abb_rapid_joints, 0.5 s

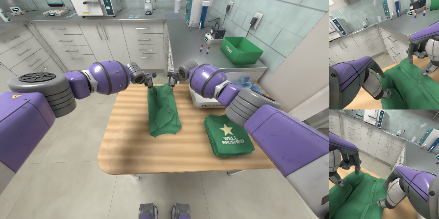R joints 90 13 -68 47 54 -44 33, 709 -35 850, 1 24 -97, 99 11 3, 21, tips 15 22 124, 15 72 125, 6 44 75, -10 40 66. L joints 102 22 -98 60 58 -38 65, 697 79 849, 4 -24 -97, -100 -7 -2, 22, tips 15 -21 125, 15 -73 126, 7 -43 74, -10 -40 66. Torso joints 434. Base. Head 0 52. Camera 160 0 1311, 62 0 -78, 0 -100 0
T_ROB_R: MoveAbsJ [90.1,12.6,-67.9,47.2,53.9,-43.7,32.7], vmax, fine, tool0;
T_ROB_R: g_MoveTo 21.3;
T_ROB_R: Set_thumb [14.7,21.7,124.4];
T_ROB_R: Set_index [14.9,72.1,125.5];
T_ROB_R: Set_middle [5.8,43.9,74.7];
T_ROB_R: Set_ring [-10.0,40.0,66.1];
T_ROB_L: MoveAbsJ [101.9,22.1,-98.3,59.8,57.8,-38.0,64.8], vmax, fine, tool0;
T_ROB_L: g_MoveTo 22.3;
T_ROB_L: Set_thumb [14.9,-20.9,124.5];
T_ROB_L: Set_index [15.0,-72.9,125.7];
T_ROB_L: Set_middle [6.5,-43.4,74.0];
T_ROB_L: Set_ring [-9.9,-39.9,65.8];
Set_torso [434.4];
Set_base [0.0,0.0,0.0];
Set_head [-0.1,51.7];

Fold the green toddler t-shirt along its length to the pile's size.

T_ROB_R: MoveAbsJ [90.7,12.0,-67.0,45.0,59.3,-45.0,24.4], vmax, fine, tool0;
T_ROB_R: g_MoveTo 30.4;
T_ROB_R: Set_thumb [14.6,14.3,124.4];
T_ROB_R: Set_index [15.0,79.8,125.5];
T_ROB_R: Set_middle [5.7,43.8,74.7];
T_ROB_R: Set_ring [-10.0,40.0,65.9];
T_ROB_L: MoveAbsJ [101.9,23.2,-98.2,62.4,57.1,-39.9,66.9], vmax, fine, tool0;
T_ROB_L: g_MoveTo 31.6;
T_ROB_L: Set_thumb [14.8,-13.2,124.5];
T_ROB_L: Set_index [15.1,-80.8,125.7];
T_ROB_L: Set_middle [6.4,-43.7,73.8];
T_ROB_L: Set_ring [-9.9,-40.7,65.4];
